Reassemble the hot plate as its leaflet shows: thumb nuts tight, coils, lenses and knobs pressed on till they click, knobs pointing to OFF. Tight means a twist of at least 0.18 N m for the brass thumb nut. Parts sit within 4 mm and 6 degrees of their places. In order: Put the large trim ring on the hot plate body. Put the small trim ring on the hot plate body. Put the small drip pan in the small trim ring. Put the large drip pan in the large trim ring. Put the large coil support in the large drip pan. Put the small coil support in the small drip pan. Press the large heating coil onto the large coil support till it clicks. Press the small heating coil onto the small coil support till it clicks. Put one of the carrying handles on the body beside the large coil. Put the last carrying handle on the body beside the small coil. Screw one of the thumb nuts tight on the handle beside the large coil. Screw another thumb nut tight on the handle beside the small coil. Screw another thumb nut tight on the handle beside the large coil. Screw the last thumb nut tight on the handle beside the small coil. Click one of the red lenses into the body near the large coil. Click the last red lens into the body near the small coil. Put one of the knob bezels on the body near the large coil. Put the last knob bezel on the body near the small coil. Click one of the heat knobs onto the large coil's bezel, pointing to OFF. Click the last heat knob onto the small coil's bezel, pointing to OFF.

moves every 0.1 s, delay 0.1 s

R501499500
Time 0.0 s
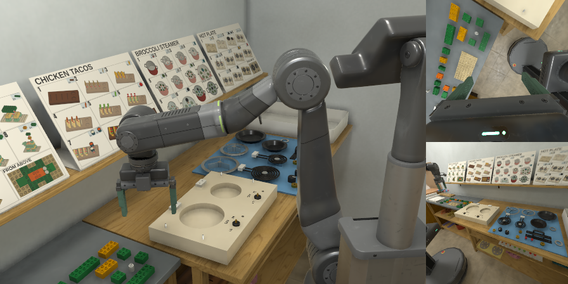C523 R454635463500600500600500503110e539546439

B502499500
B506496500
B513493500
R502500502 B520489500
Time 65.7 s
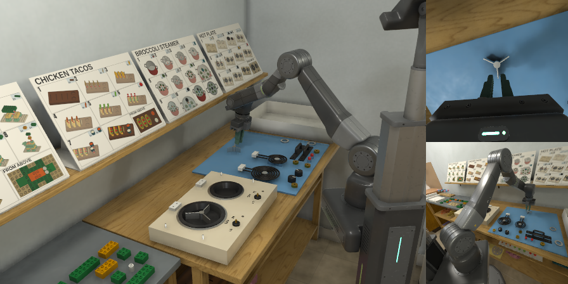C523 R523692697488599510563500578016e572582627

R500517500
R500514499500500500500
R500510499
R501505499
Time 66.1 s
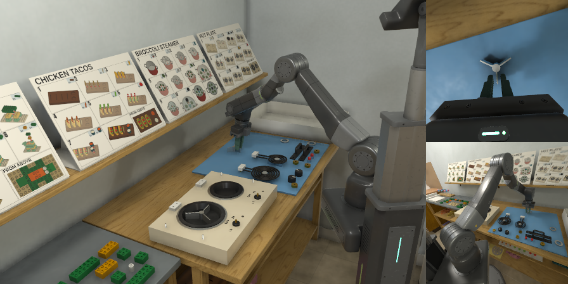C523 R523699697488599509562500578016e571585629

hold
hold
R501498499500500500484
hold
hold
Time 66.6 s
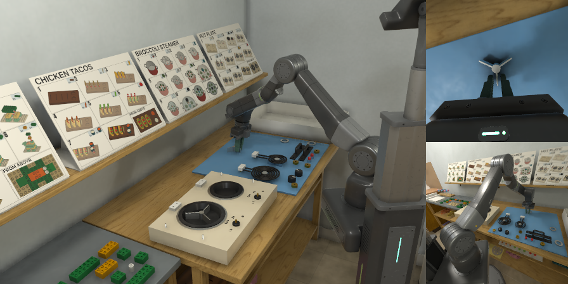C523 R523700697488599509563500578016e570586629

hold
hold
hold
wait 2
R500491497
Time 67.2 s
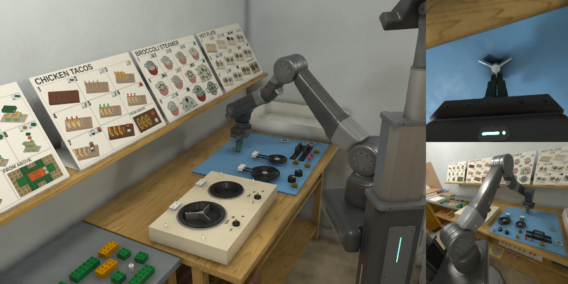C523 R523700697489599509563500578002e570586629

R500482492
R498480476500502500500
R495484460500504500500
R492486446500504500500
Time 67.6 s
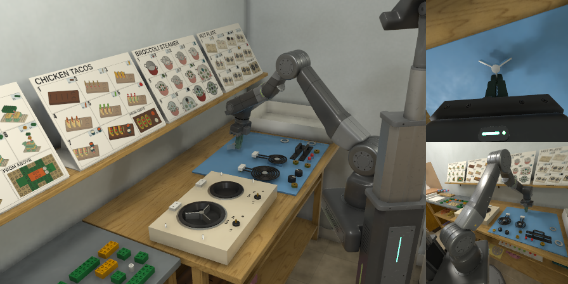C523 R522693688489599510565500576002e572579622

R491486439500505500500
R491486437500505500500
R492486437500505500500
R492486437499505500500
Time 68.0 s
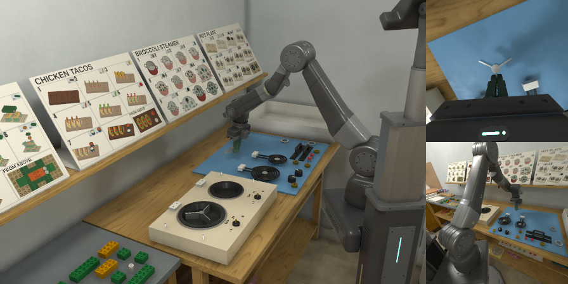C523 R518688661490599511570499571002e573568605

R491486436499505500500
R491486436499505500500
R491486437500505500500
R491486437500505500500
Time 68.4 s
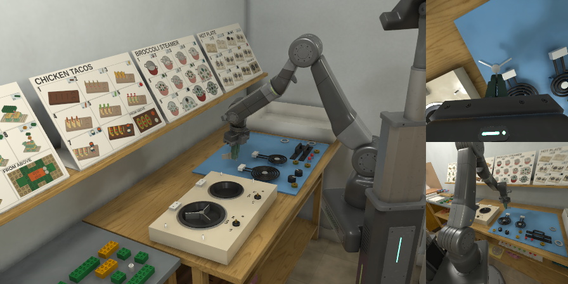C523 R515683637491599511575500566002e576562593

R491486437499505500500
R492486437499505500500
R492487438499505500500
R492490441499505501500
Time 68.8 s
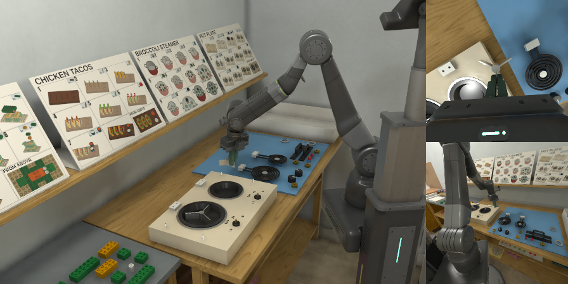C523 R512677610492599512580499560002e580557579

R492493446499505500500
R493498453499505500500
R494502461500504500500
R496507471
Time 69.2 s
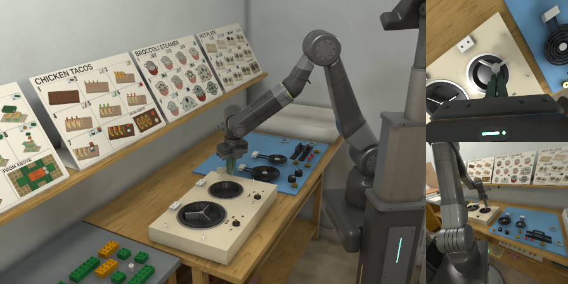C523 R509675586492599513584499553002e581556566

R497510479499501500500
R499514487
R499515492
R500514496
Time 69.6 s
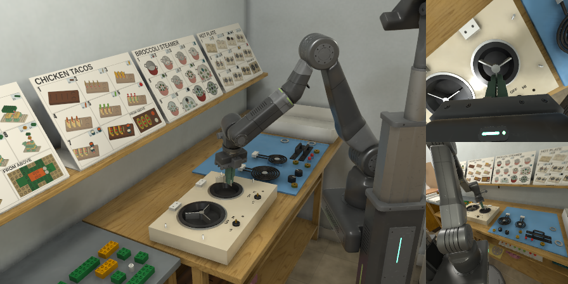C523 R508680579493599512585500553002e579558564

R501511499
R501506501500500501500
R501501501
hold
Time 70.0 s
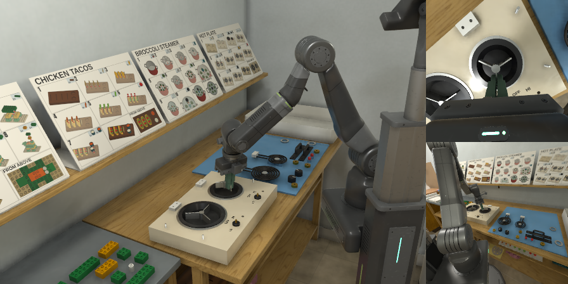C523 R508684578492599512585500553002e576559563

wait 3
R501500501
R501500502
hold
hold
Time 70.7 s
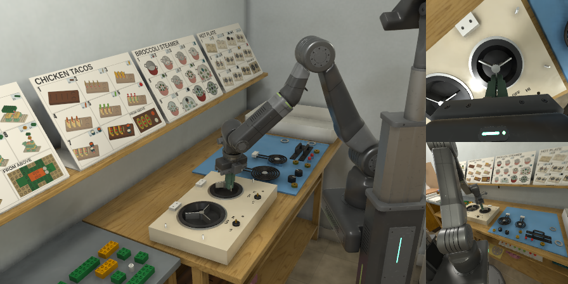C523 R508684579492599512585500553002e576559563

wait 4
R501504500
R501509500
R501512500
R501512500
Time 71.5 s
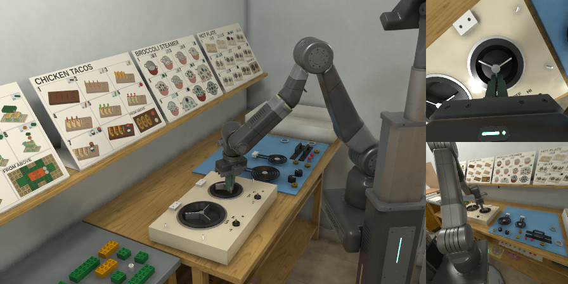C523 R508688579492599512585500553002e573561563

R501509500
R501506501
R501503501
hold
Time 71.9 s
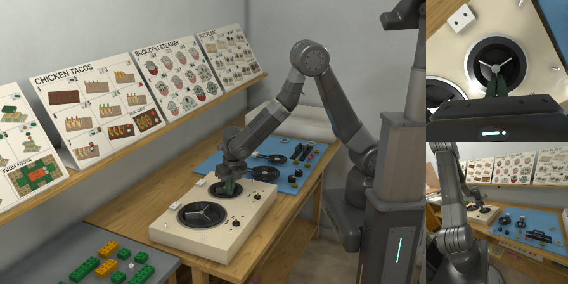C523 R507691579492599512585500553002e571562562

hold
R501499500500500500514
hold
hold
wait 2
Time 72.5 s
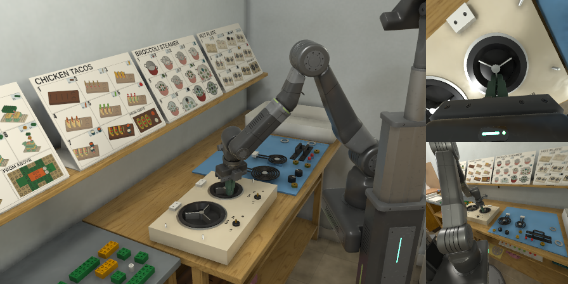C523 R508691578492599512585500553016e571562562

R501500501
hold
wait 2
R501491500
R501482502
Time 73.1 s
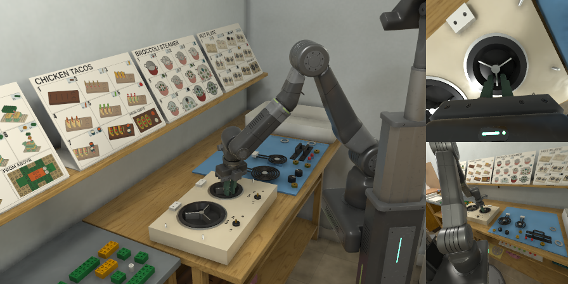C523 R508690579492599512585500553016e572562562

R504481512499505500500
R507485526498511500506
R511491541497518500500
R514494552497524500509
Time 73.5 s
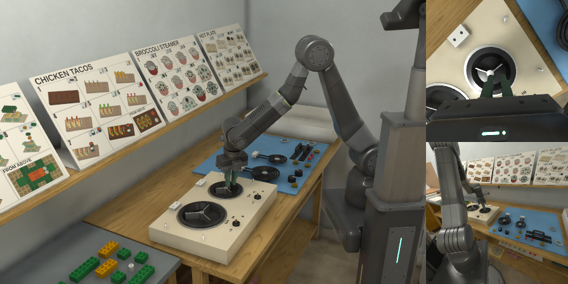C523 R510683589494599511592501539016e576559568

R516496556497527500500
R516497557496527500504
R516497557496526500500
R516497556497526500503
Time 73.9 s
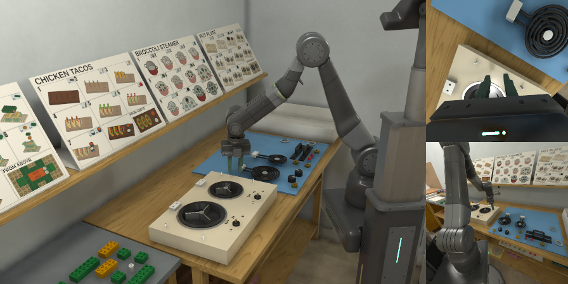C523 R515682610497600507600502505029e577559577

R515498553497525499500
R513499548497524500500
R511501540497522500500
R510502531498520500503
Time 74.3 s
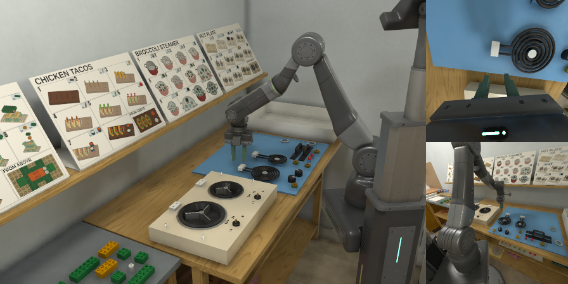C523 R520682632499600502595501468032e577561590

R507505523499513500500
R506507518499507500500
R504510514
R503511510
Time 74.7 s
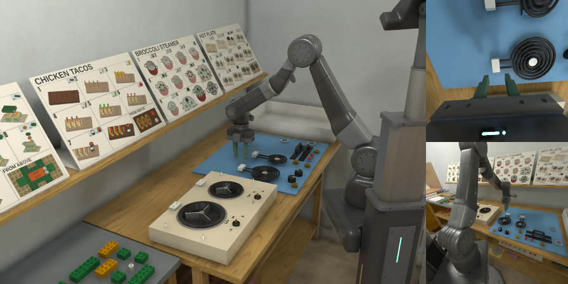C523 R523685643500600499588500452035e575564598

R502511505
R502509502
R501506500
R501502499
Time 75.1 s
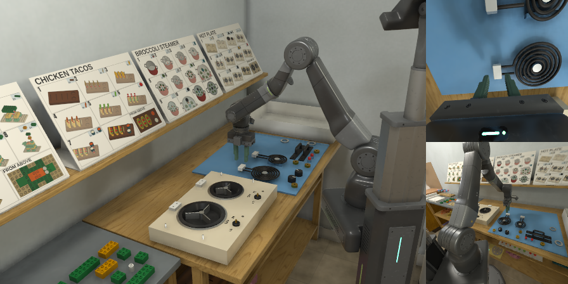C523 R523689644500600500588500452035e574566600

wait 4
R501499499
hold
hold
R501505500
